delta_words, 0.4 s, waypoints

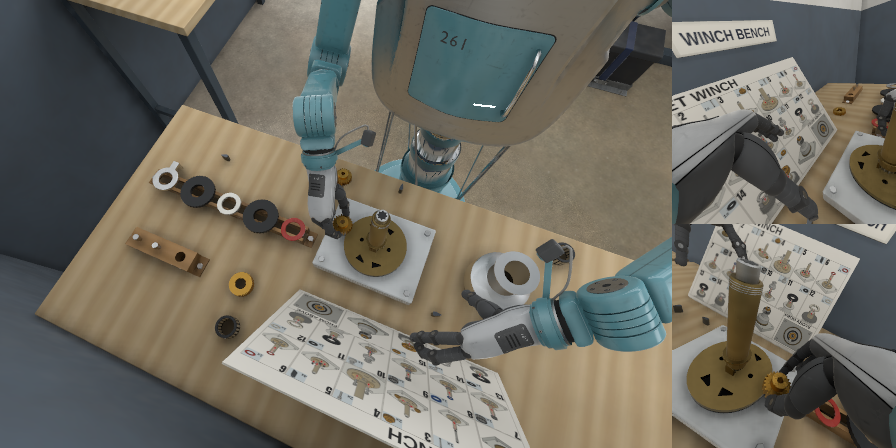R -14 648 252, 32 94 -12, -35 0 -93, 20, tips 15 22 124, 16 70 125, 6 45 63. L 152 569 56, -39 86 33, 78 11 62, 96, tips 15 12 123, 21 -106 124, 4 -106 125. Base. Camera 725, -3 93 36, 100 4 0

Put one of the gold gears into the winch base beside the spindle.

R right 18 down 8 near 17 cw 2 close 15t501515496i502484496m500500500 L right 0 B500500500
